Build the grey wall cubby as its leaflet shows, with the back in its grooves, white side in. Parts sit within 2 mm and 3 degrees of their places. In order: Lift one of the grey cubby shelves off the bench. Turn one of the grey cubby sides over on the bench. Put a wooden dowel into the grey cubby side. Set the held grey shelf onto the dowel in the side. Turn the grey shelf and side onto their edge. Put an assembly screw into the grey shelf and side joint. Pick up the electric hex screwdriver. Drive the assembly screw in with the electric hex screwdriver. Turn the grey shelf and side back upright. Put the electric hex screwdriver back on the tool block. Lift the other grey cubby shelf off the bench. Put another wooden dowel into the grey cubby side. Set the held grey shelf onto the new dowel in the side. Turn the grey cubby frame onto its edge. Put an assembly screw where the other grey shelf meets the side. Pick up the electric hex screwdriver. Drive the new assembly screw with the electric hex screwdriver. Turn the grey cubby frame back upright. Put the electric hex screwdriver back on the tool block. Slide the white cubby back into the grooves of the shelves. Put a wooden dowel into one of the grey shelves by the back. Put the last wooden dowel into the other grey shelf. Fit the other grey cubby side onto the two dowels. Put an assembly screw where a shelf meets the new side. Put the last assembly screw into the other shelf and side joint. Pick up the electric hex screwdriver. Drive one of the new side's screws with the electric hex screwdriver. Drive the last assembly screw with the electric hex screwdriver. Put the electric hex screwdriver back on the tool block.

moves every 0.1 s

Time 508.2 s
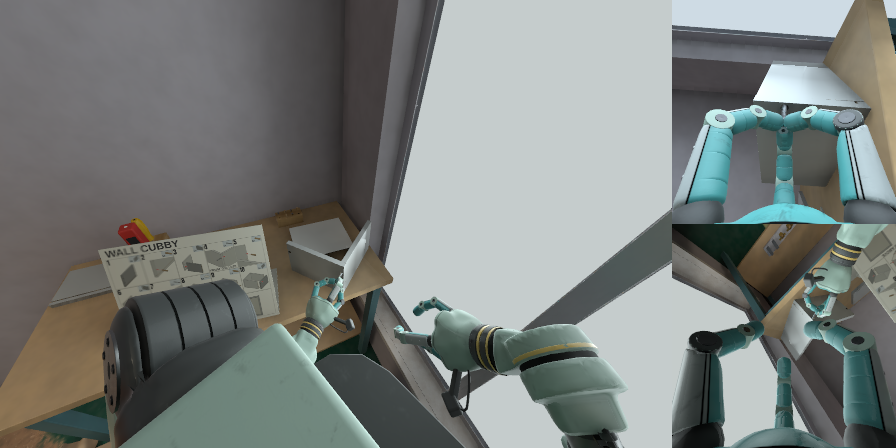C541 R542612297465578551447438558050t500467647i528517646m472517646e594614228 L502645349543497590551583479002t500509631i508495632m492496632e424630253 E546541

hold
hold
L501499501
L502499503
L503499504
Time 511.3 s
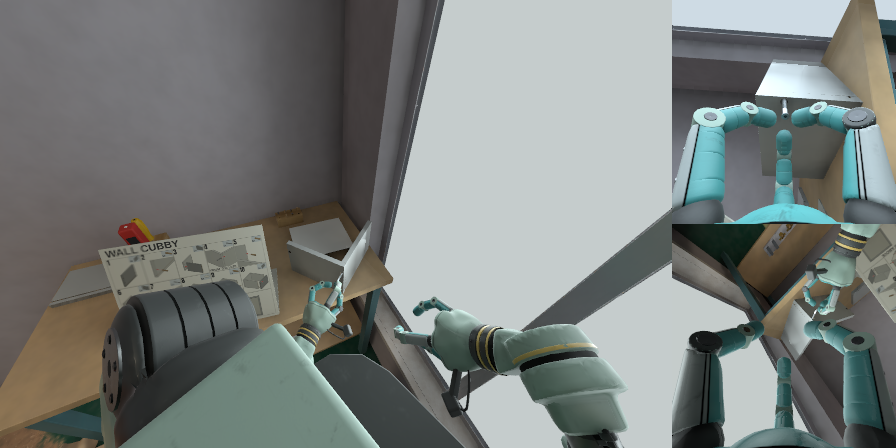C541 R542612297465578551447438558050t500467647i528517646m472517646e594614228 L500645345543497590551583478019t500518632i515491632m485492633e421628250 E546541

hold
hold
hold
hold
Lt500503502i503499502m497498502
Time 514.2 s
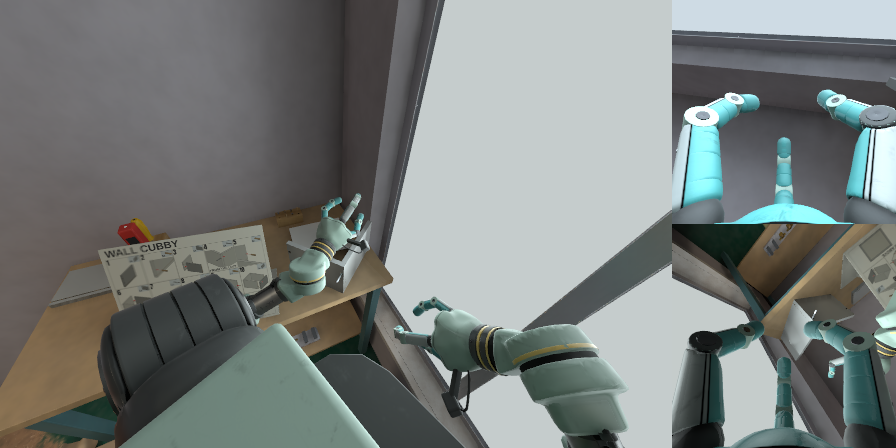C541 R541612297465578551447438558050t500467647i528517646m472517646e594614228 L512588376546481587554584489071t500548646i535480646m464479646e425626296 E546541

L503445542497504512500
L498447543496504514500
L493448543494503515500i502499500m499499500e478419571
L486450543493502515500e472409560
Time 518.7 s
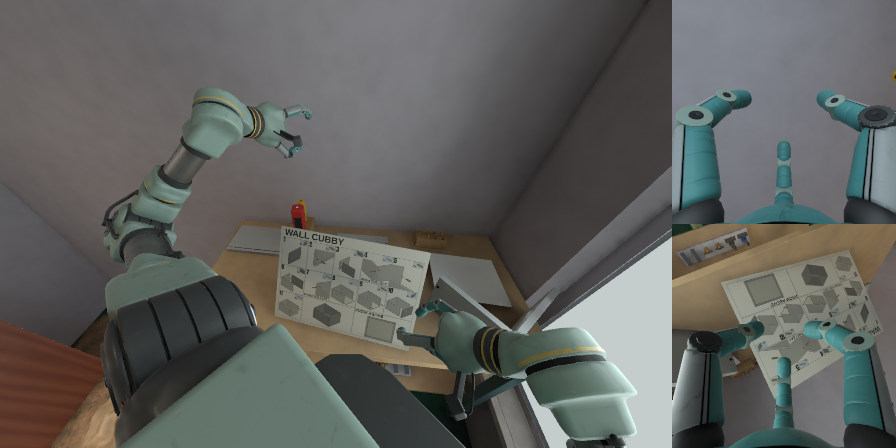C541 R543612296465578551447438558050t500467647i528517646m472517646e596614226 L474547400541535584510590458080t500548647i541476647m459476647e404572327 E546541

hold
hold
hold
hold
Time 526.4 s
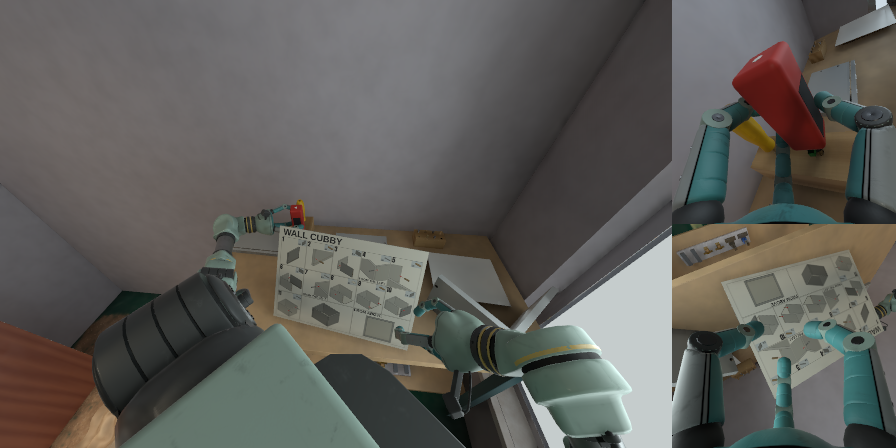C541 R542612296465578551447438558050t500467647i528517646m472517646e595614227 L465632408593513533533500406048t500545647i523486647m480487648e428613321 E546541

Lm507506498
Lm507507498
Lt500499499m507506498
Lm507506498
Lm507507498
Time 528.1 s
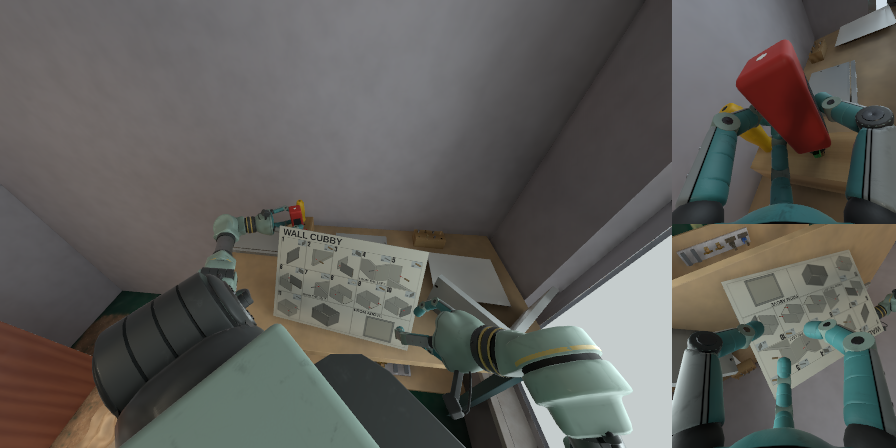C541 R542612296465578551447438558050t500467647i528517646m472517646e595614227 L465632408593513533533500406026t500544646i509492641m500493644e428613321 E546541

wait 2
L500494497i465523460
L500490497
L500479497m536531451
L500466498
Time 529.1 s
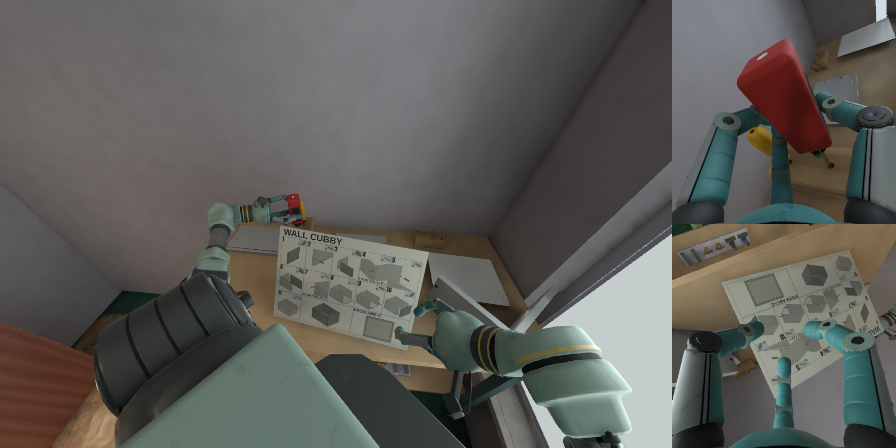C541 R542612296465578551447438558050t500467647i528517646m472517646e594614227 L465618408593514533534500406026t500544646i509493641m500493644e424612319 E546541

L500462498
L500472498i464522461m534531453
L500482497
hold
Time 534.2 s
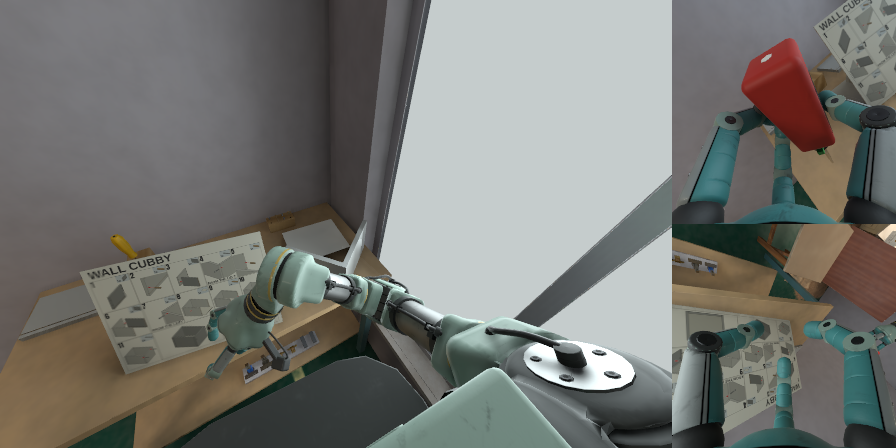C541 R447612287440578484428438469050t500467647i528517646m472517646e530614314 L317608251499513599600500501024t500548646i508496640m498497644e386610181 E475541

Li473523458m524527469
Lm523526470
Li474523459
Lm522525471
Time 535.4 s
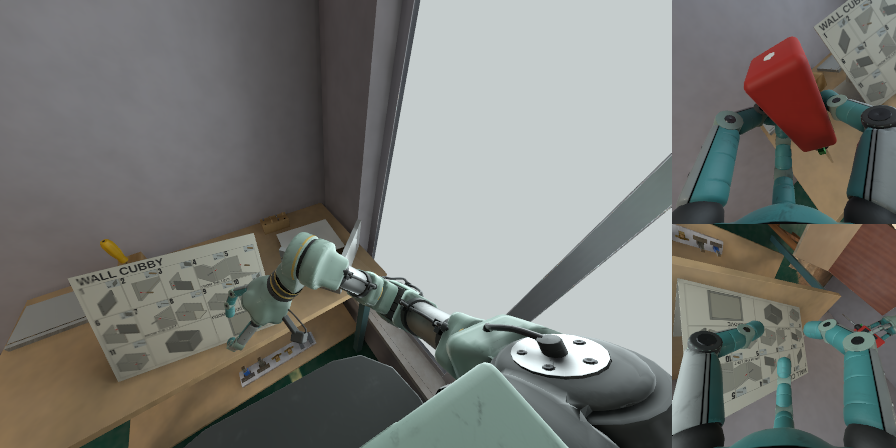C541 R453612302434574489433435463050t500467647i528517646m472517646e541618314 L316608248498513599600500502024t500549646i509497639m499498643e387610179 E474541

R533500568511503509500 Li469523459m527524471
R533501569512504508500e536510487 Li470523459m526524471
R532502569512504507500e529510487 Lt500445473i469523459m527524471
R532503570513505506500
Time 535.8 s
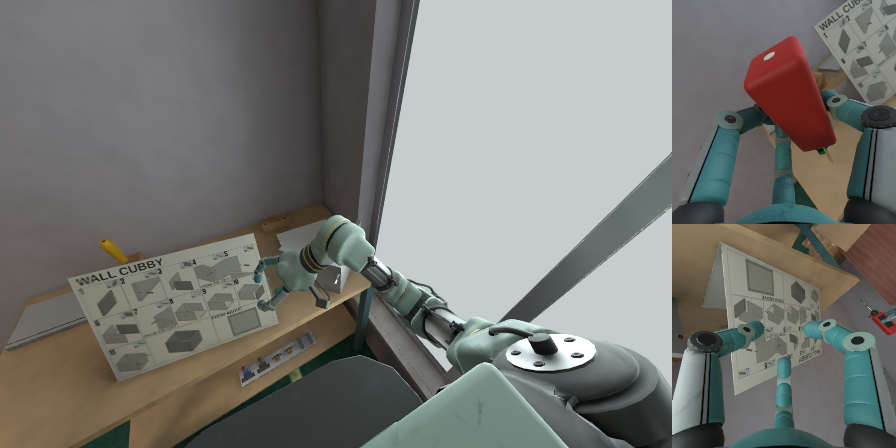C541 R461612320428569498437434458050t500467647i528517646m472517646e553621310 L316608248498513599600500502024t500549646i509497639m499498643e386609179 E474541

R531503570513506506500
R530504571513507505500e512506491
R530504571513508504500e506505492
R529505572513509503500e501504494
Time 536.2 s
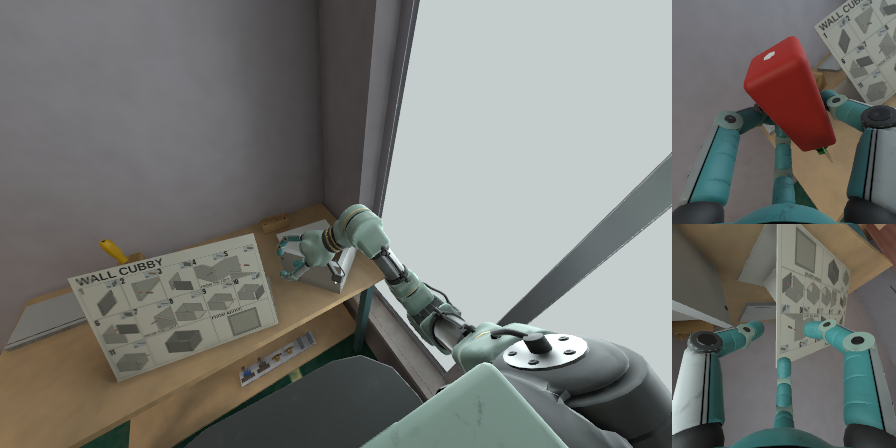C541 R471613344424564513439437453050t500467647i528517646m472517646e558623307 L316608248498513599600500502024t500549646i509497639m499498644e386610179 E474541

R529505572513510502500e497503497
R529506573513511501500e494502499
R529506573513513501500
R529505573512514500500
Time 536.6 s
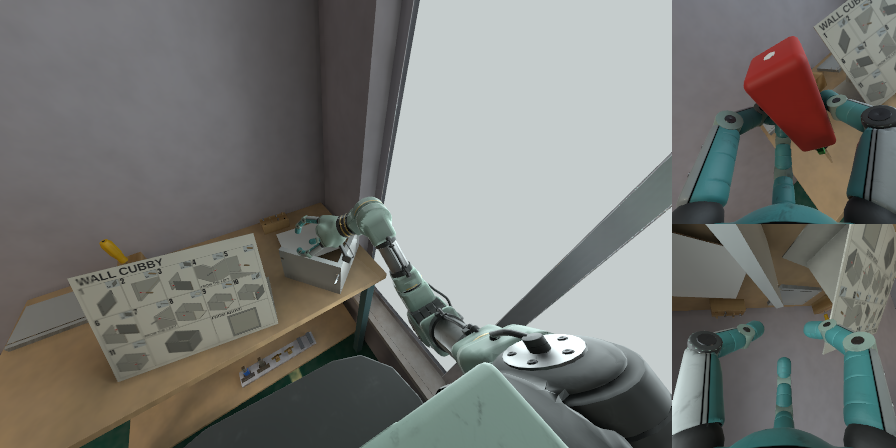C541 R479615367425560529435442451050t500467647i528517646m472517646e558623307 L316608248498513599600500502024t500549646i509497639m499498644e386609179 E474541

R529505573511516499500
R531505572510517498500e486493510
R532504571509519497500
R534503569507520496500
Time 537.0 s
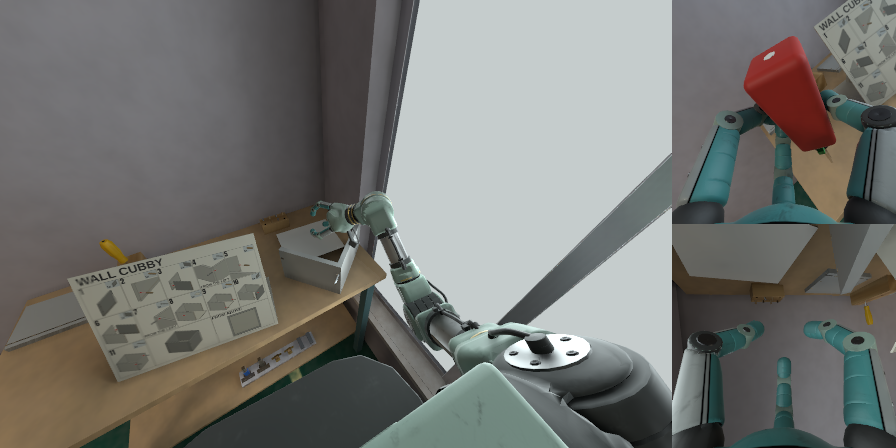C541 R488617389432557546427448457050t500467647i528517646m472517646e555622309 L316608248498513599600500502024t500549646i509497639m499498644e386609179 E474541

R535503567504522495500
R538502563500523494500e486481522
R540501558496524493500e485477525
R541501548490524492500e484473528
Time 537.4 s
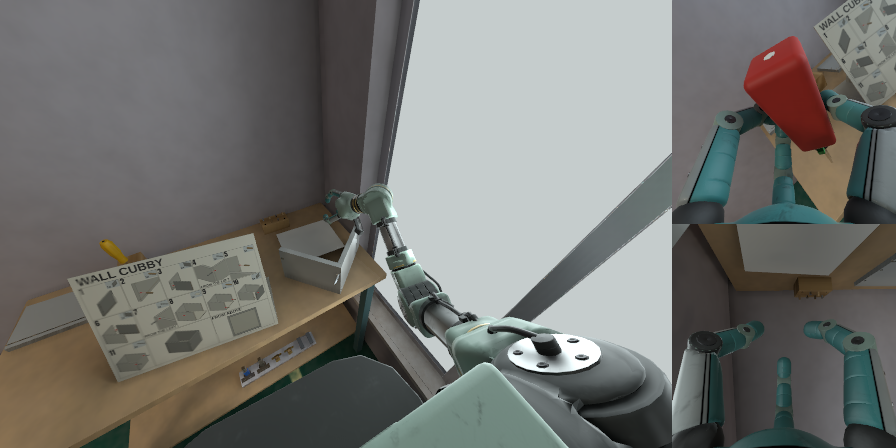C541 R499619409448559561416453474050t500467647i528517646m472517646e552617315 L316608248498513599600500502024t500549646i509497639m499498644e386609179 E474541

R541501537485524490500e483468531
R538502523479522488500
R534503509475520487500
R527505495471517487500
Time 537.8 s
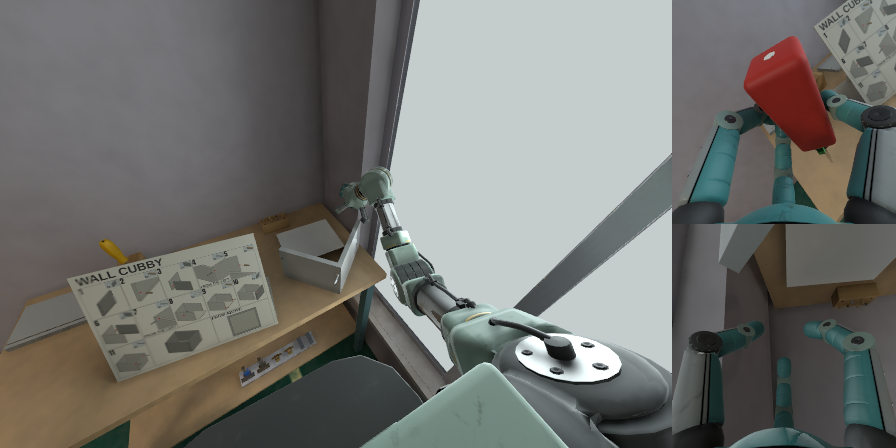C541 R511620419469575558408461502050t500467647i528517646m472517646e547607324 L316608247498513599600500502024t500549646i509497639m499498644e386609178 E474541

R521507484469514487500
R515508475468511487500
R511509469468509487500
R507510464468507487500
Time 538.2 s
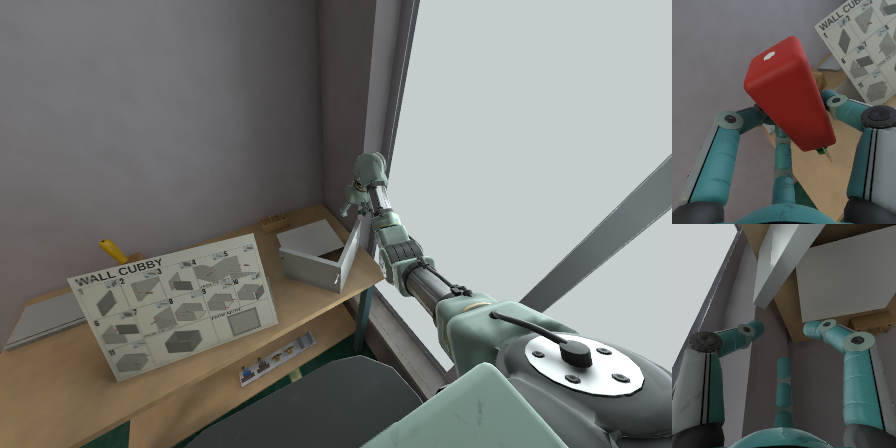C541 R517623414484591537406475523050t500467647i528517646m472517646e540597330 L316608247498513599600500502024t500549646i509497639m499498644e386609178 E474541

R503511462469505487500
R502510465474504489500
R500508472479502492500
R501504481487501495500
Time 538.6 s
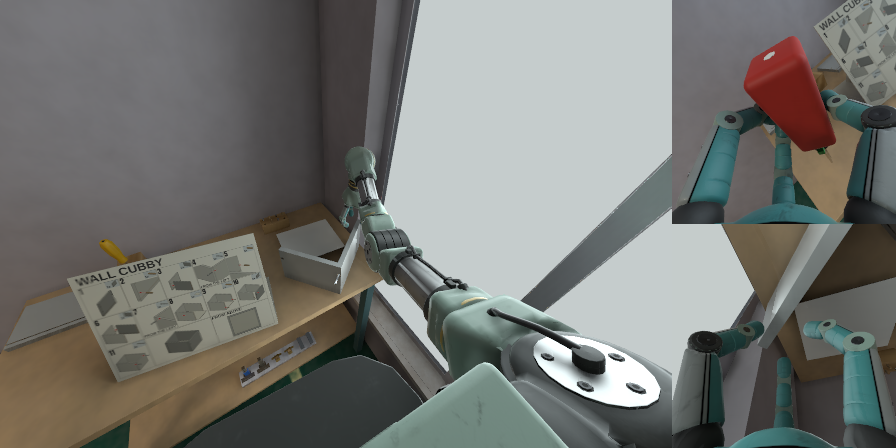C541 R518628402499600506406497533050t500467647i528517646m472517646e531590332 L316608247498513599600500502024t500549646i509497639m499498644e387609178 E474541

hold
hold
hold
hold
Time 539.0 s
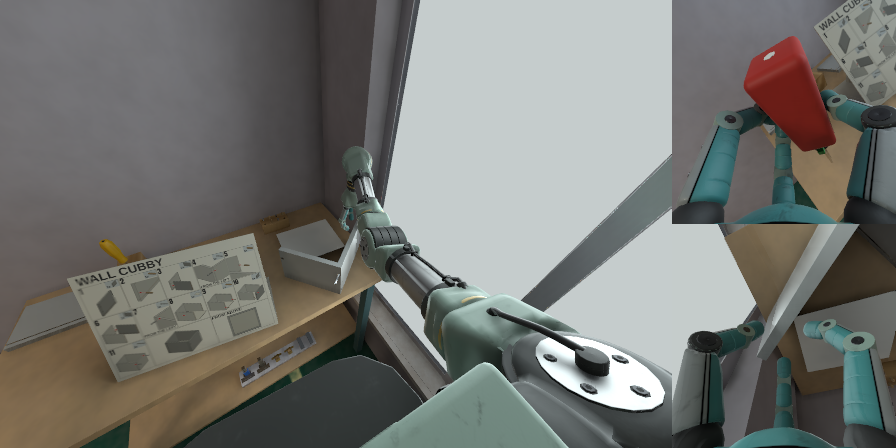C541 R518628399501600500406501534050t500467647i528517646m472517646e529589333 L316608247498513599600500502024t500549646i509497639m499498644e387609178 E474541

R501499498
hold
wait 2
R502499497
hold
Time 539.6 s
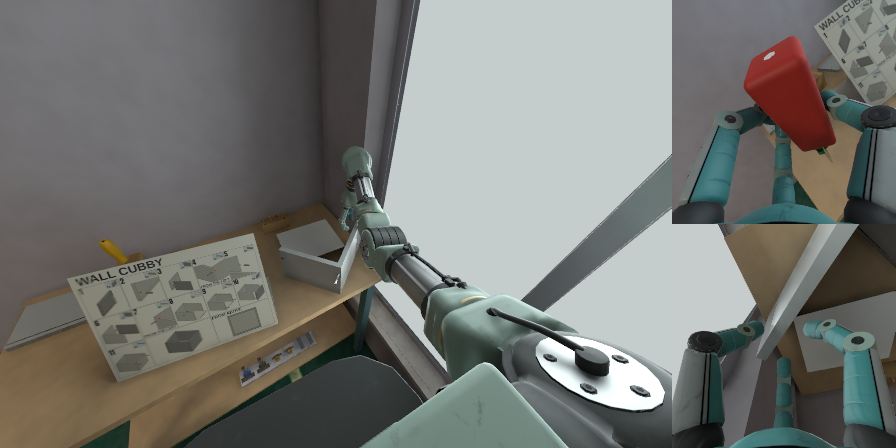C541 R518628399501600500406501534050t500467647i528517646m472517646e529589333 L316608247498513599600500502024t500549646i509497639m499498644e387609178 E474541

hold
hold
hold
R501503499
R501509499t500504500i497498500m503498500
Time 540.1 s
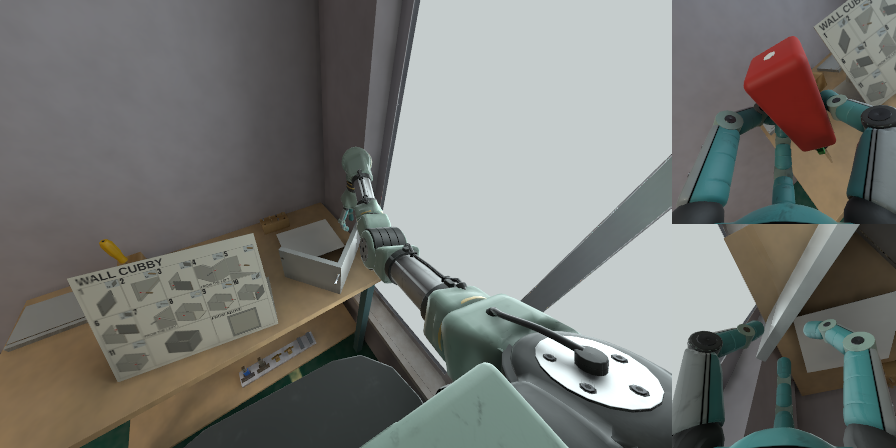C541 R518629399501600500406501534049t500467647i528517646m472517646e529589332 L316608247498513599600500502024t500549646i509497639m499498644e387609178 E474541

R502520499t500505500
R502529498i496498500m503498500
R503537498500500500500t500504499i494496499m505497499
R502541498t500514495i482489493m518490493
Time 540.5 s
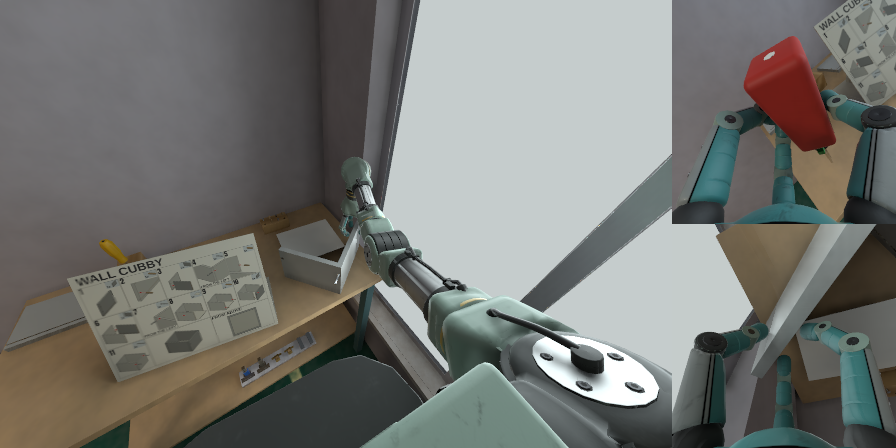C541 R518638399501600499406501534038t500473646i523514646m476514646e532592332 L316608247498513599600500502024t500549646i509497639m499498644e387609178 E474541

R503544498t500504499i495497499m505497499
R502543498500500500500t500497502i504502502m497502502
R502540498t500492503i511506504m490505504
R502535499
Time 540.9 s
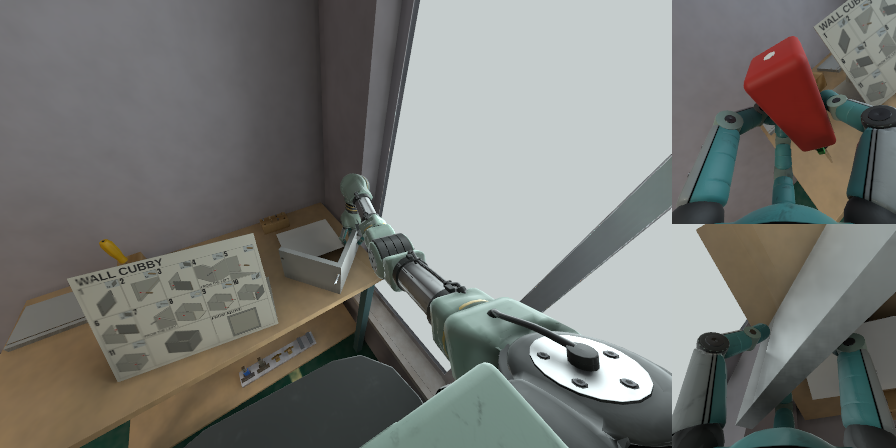C541 R518651399502600499406502534037t500473647i523513646m477513646e534594331 L316608247498513599600500502024t500549646i509497639m499498644e386609178 E474541

R503526499t500498500i503502500
R502517499m499500500
hold
R501503498
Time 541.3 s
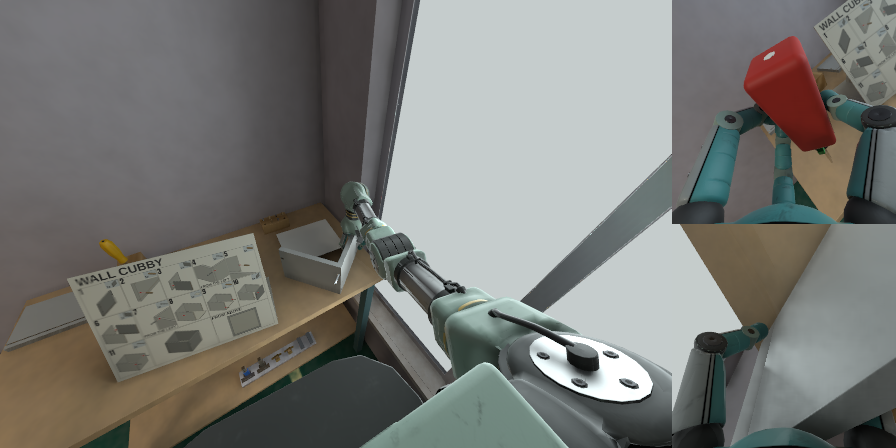C541 R518657399502600499406502534040t500472647i524514646m475514647e535594331 L316608247498513599600500502024t500549646i509497639m499498644e386609178 E474541

hold
hold
Rt500504500i497498500m504498500
Rt500505500
Rt500505500i497498500m504498500
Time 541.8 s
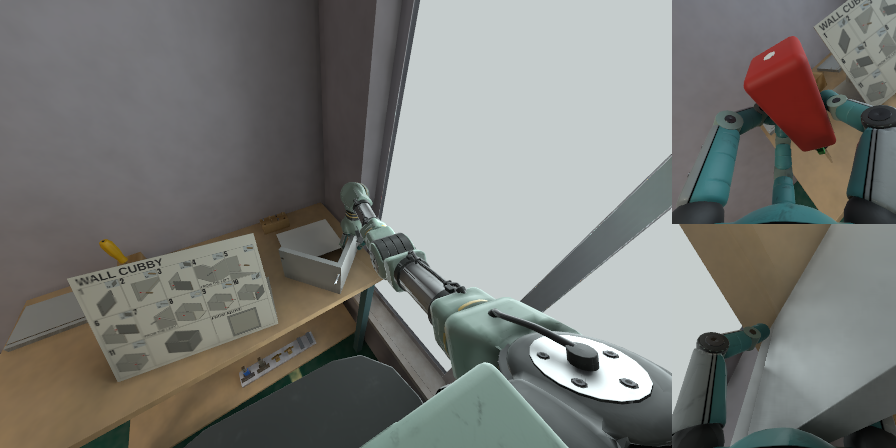C541 R518657399502600499406502534037t500473647i524514646m477513647e535595331 L316608247498513599600500502024t500549646i509497639m499498644e386609178 E474541

Rt500505500i497498500m504498500
Rt500505500i497498500m504498500
Rt500505500i497498500m504498500
Rt500505500i496498500m504498500
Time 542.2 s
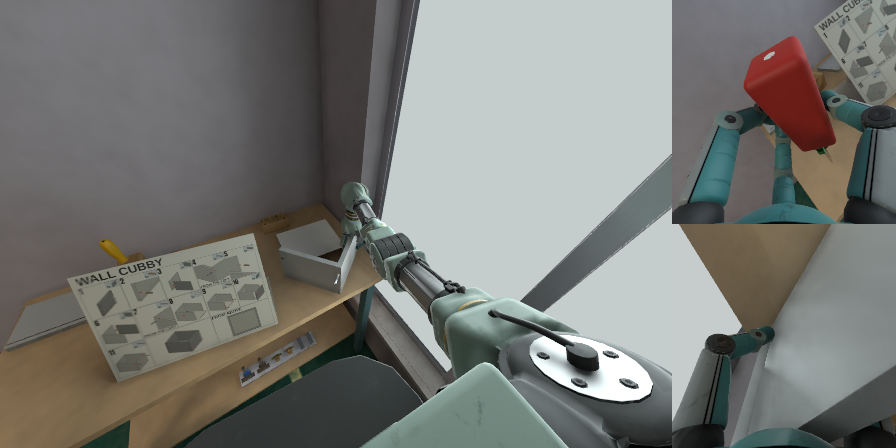C541 R518657399501600499406502534026t500480647i520511646m482510647e535595331 L316608247498513599600500502024t500549646i509497639m499498644e386609178 E474541

Rt500499500m504498500
Ri496498501m501500500
Rt500499499i496498500
Ri496497500
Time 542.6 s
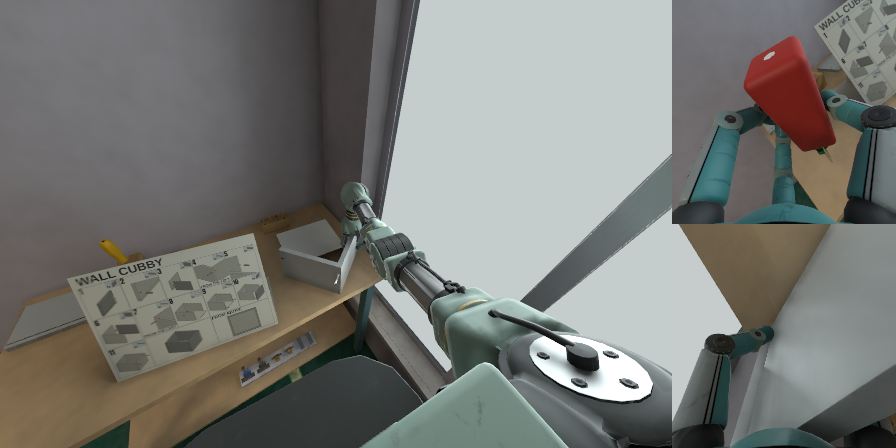C541 R518657399501600499406502534023t500479647i515509647m484510647e535595331 L316608247498513599600500502024t500549646i509497639m499498644e386609178 E474541

Ri495497500m499500500 Li468524460
Ri495497500
Ri495496500
Ri494496499
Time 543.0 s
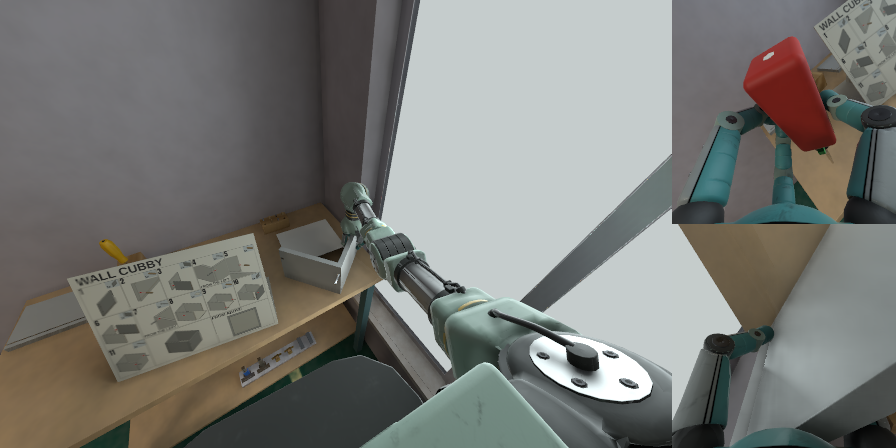C541 R518657399501600499406501534021t500479647i512508648m483510647e535595331 L316608247498513599600500502024t500549646i508498640m499498644e386609178 E474541

Ri494495499
Ri493495499
Ri493494499
Rt500509496i487491491m512493494
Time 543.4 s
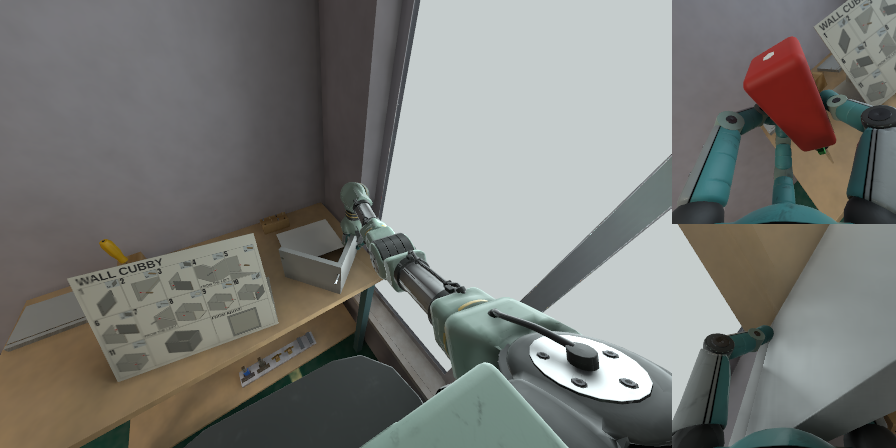C541 R518657399501600499406501534018t500478647i508507649m483510647e535595331 L316608247498513599600500502024t500549646i508498640m499498644e387609178 E474541

Rt500527485i469479470m532481476
Rt500540472i459473445m543475455
Rt500542466i461473443m538476454
Rt500542467i462473445m538476454
Ri461473443
Rt500540468
hold
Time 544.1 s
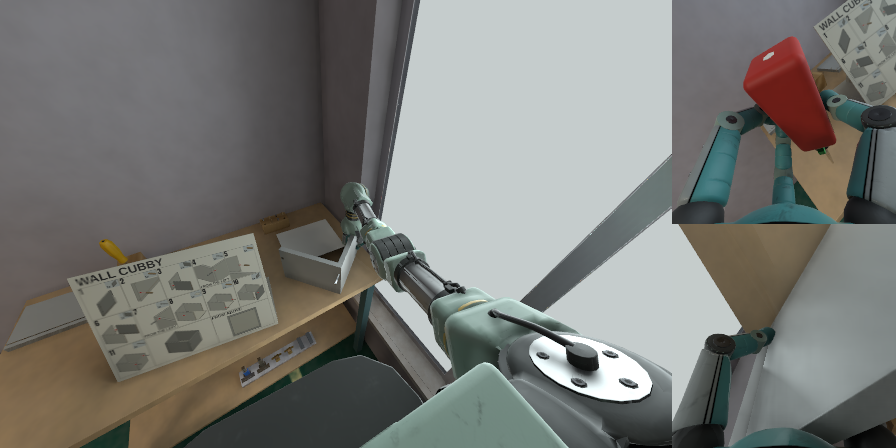C541 R518657399502600499406502534007t500481645i502506645m493507642e535595331 L316608247498513599600500502024t500549646i508498640m499498644e387609178 E474541

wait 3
R502497499
hold
hold
R502499499
R501501499
R501504499
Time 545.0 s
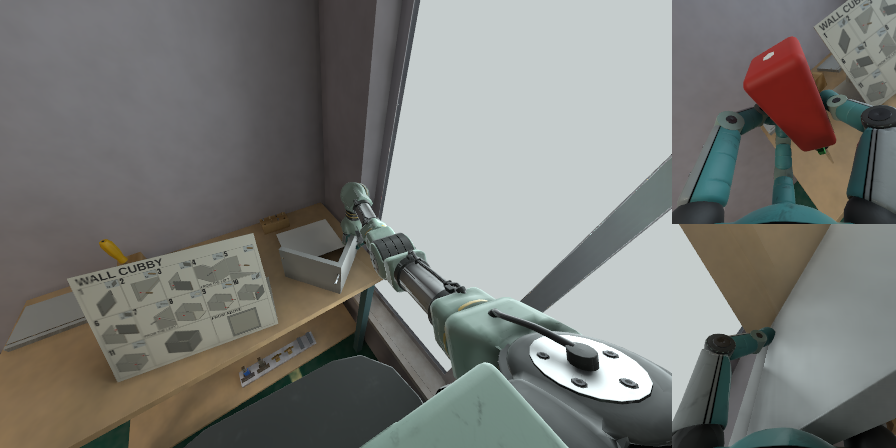C541 R518657399501600499406502534007t500481645i502506645m493507642e535594331 L316608247498513599600500502024t500549646i508498640m499498644e387609178 E474541

R502508498
R502510498
R502512498
hold
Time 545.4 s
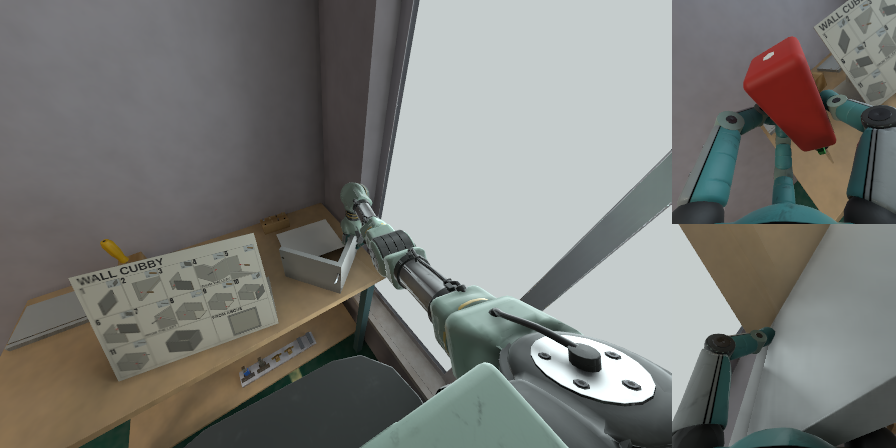C541 R518657400501600500406501534007t500481645i502506645m493507642e535593333 L316608248498513599600500502024t500549646i508498640m499498644e386610180 E474541

hold
hold
hold
L505500506497500500500
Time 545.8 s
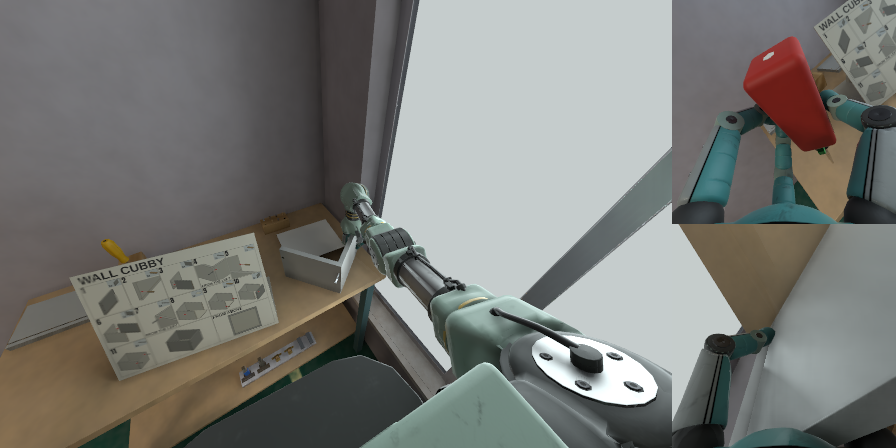C541 R518658401501600500406502534007t500481645i502506645m493507642e535592334 L316608249498513599600500502024t500549646i508498640m499498644e386610180 E474541

L509503512493500501500
L517508522487500502500
L524512530481499505500
L530514535477498508500
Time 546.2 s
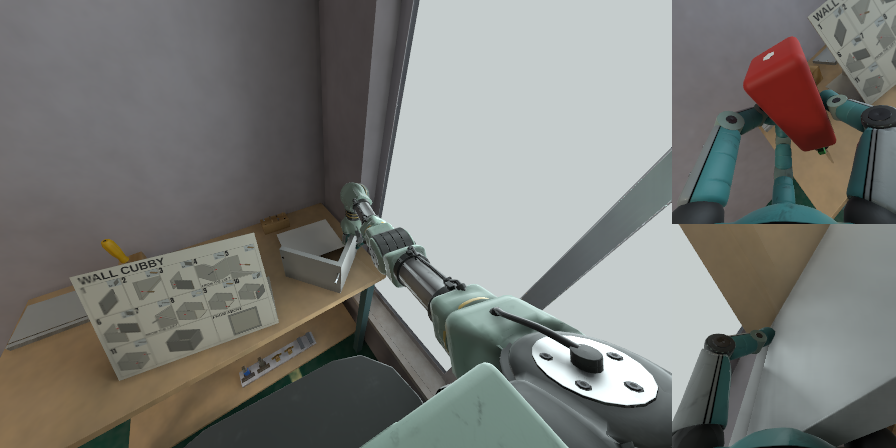C541 R518657401502600500406502534007t500481645i502506645m493507642e535592334 L319610253497523597600502502024t500549646i508498640m499498644e388611179 E474541

L534514537476497512500e512510496
L537511537477497517500
L538508537479497520500
L538503536482498524500
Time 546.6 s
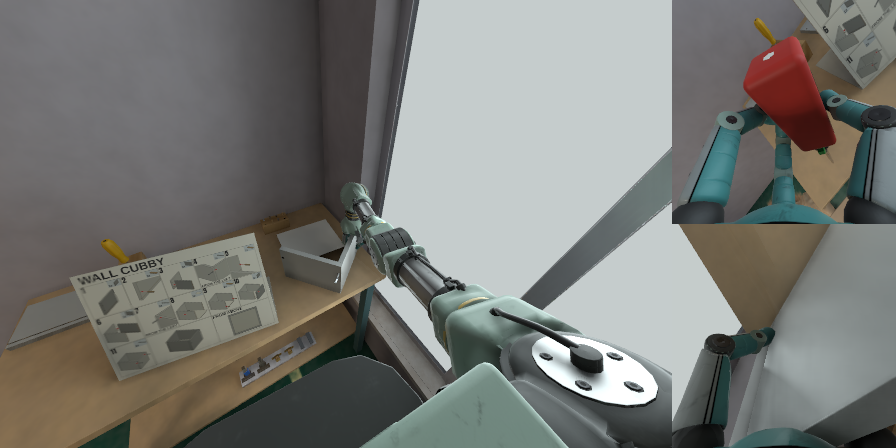C541 R518658401502600500406502534007t500481645i502506645m493507642e535592334 L329616264489545588598518503024t500549646i508498640m499498644e392614178 E474541

L539499536485499526500e513515510
L540493537488502528500e513518516
L541489538491504529500e514519521
L542484539493506530500
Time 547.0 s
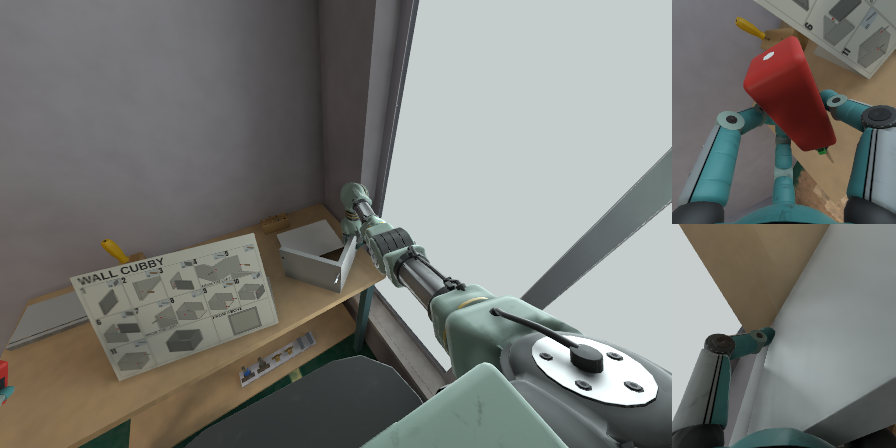C541 R518658401502600500406502534007t500481645i502506645m493507642e535592334 L338616273477553582591541499024t500549646i508498640m499498644e395619182 E474541

L544481540496508530500
L546478540498511529500
L548476540500513527500
L551475539501515525500e508511524
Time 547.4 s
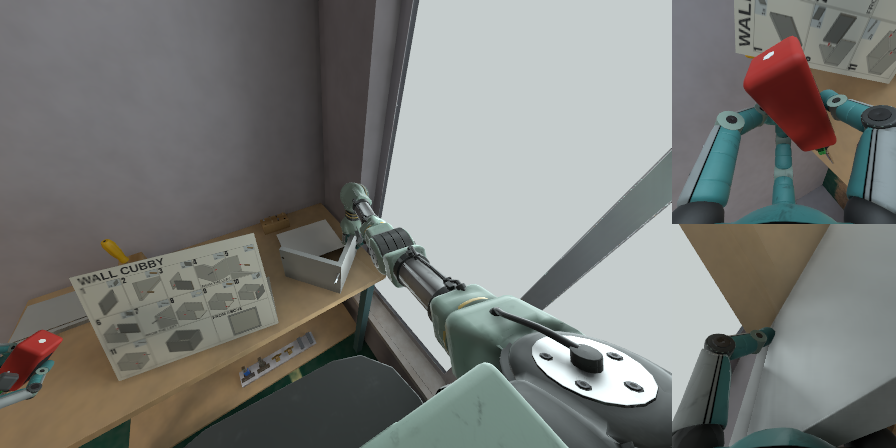C541 R518658401502600500406502534007t500481645i502506645m493507642e535592334 L352611286468547582571569488024t500549646i508498640m499498644e399624188 E474541

L553474539502517523500e506509524
L556474537503519521500
L558474536503520520500
L561476533504521518500
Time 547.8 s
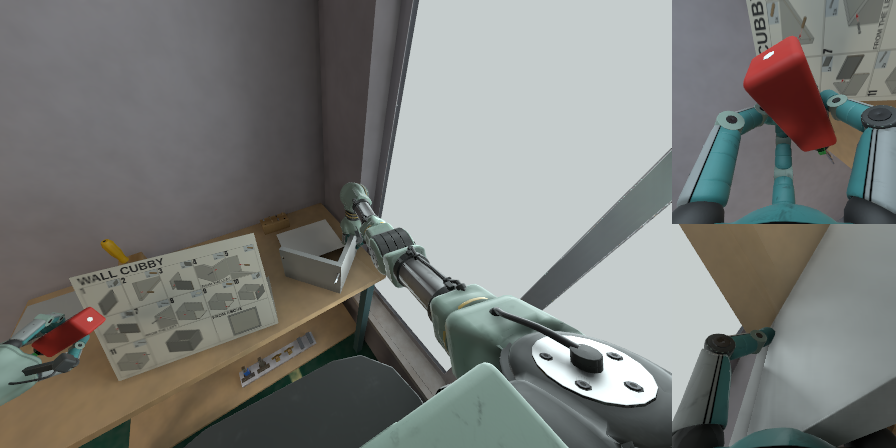C541 R518658401502600500406502534007t500481645i502506645m493507642e534592334 L368603297473538589550584479024t500549646i508498640m499498644e401626195 E474541

L562477531504522517500e498501519
L564479528504523515500
L566480527504523514500
L568483524503524512500
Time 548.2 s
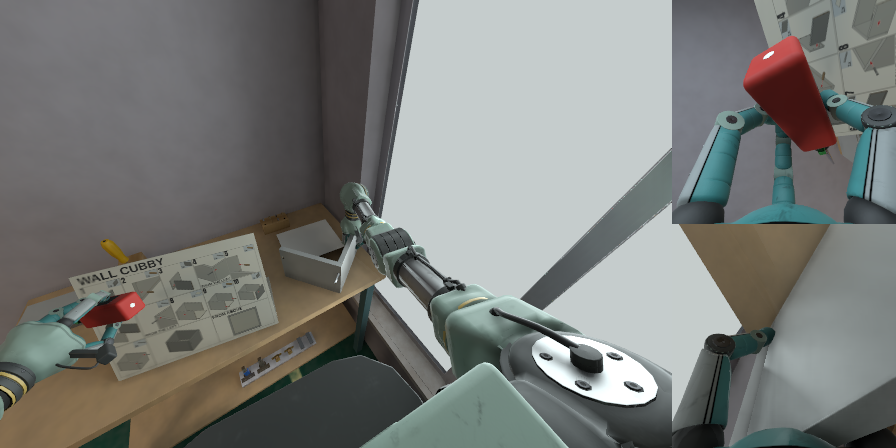C541 R518658401502600500406502534007t500481645i502506645m493507642e534592334 L387597306489531594530592474024t500549646i508498640m499498644e400626200 E474541

L569485522503524511500e495497521
L570488518503525510500e495497521
L571490516503525509500e497498522
L571493513503526508500e497498521
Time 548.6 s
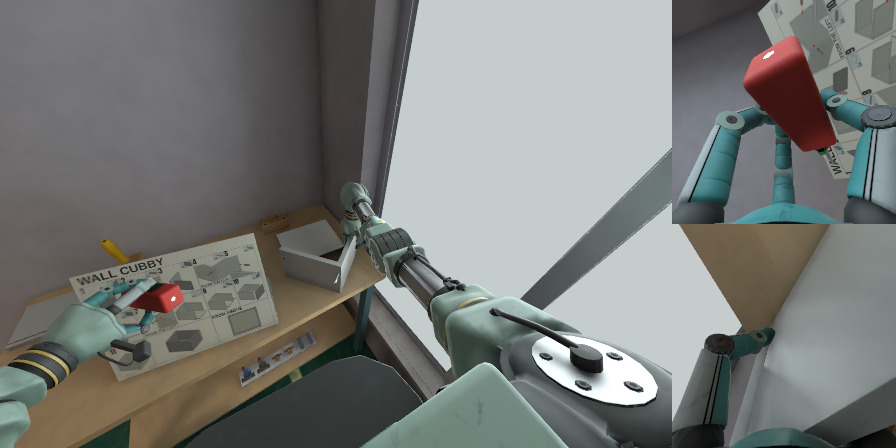C541 R518658401502600500406502534007t500481645i502506645m493507642e534592333 L408593312509527596512595472024t500549646i508498640m499498644e399626207 E474541

L572496511502526507500e498498522
L571499509502527507500e500498522
L571503506502527506500
L570507504501527506500
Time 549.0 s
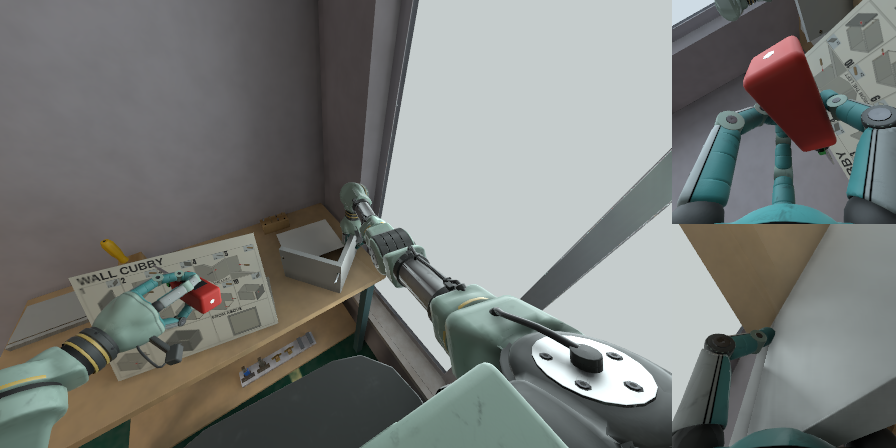C541 R518658401502600500406502534007t500481645i502506645m493507642e534592333 L430592315533526591498596473024t500549646i508498640m499498644e399626213 E474541

L570510501501527505500
L568513499500527505500e505501521
L567516497500527505500e508502521
L564520495500528505500e509502520
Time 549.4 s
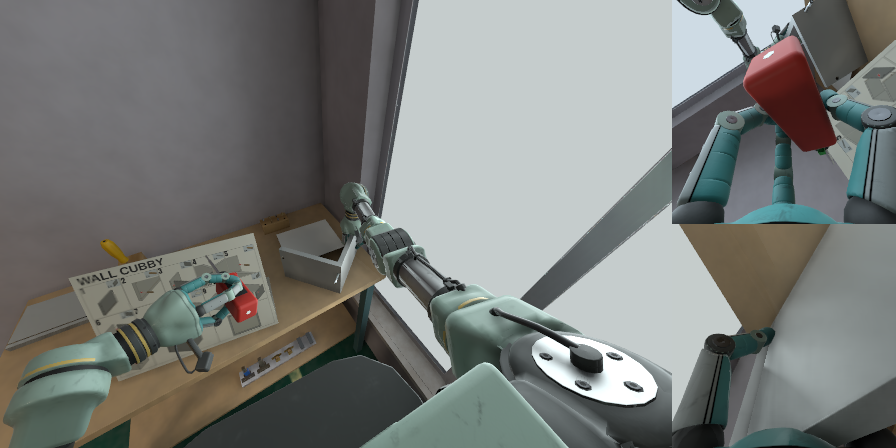C541 R518658401502600500406502534007t500481645i502506645m493507642e534592333 L451596314555528579485596476024t500549646i508498640m499498644e401626219 E474541

L563523493500528505500
L559527491500529505500
L556531490499529505500
L552534489499529505500e509501519
